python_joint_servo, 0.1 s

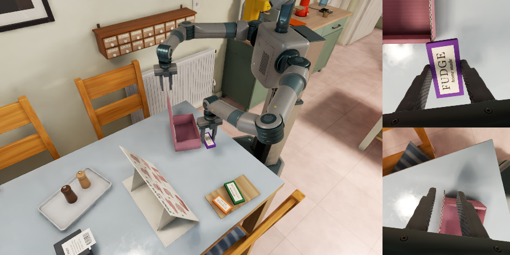R joints 89 19 -86 81 -95 101 -25, 674 -99 255, -1 -14 -99, -100 5 1, 39. L joints 85 50 -104 120 78 -76 -13, 505 253 119, 0 0 -100, -100 -9 0, 53. Torso joints 756. Base. Camera 834 1105 1100, -19 -69 -70, -97 24 2
right.servo_j([1.549, 0.328, -1.500, 1.417, -1.659, 1.756, -0.440])
right.gripper.move(0.039)
left.servo_j([1.482, 0.880, -1.815, 2.095, 1.353, -1.331, -0.230])
left.gripper.move(0.053)
torso.move(0.756)
base.move(0.000, 0.000, 0.000)

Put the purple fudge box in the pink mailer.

right.servo_j([1.550, 0.329, -1.499, 1.418, -1.658, 1.757, -0.439])
left.servo_j([1.486, 0.716, -1.786, 1.988, 1.393, -1.347, -0.223])
left.gripper.move(0.048)
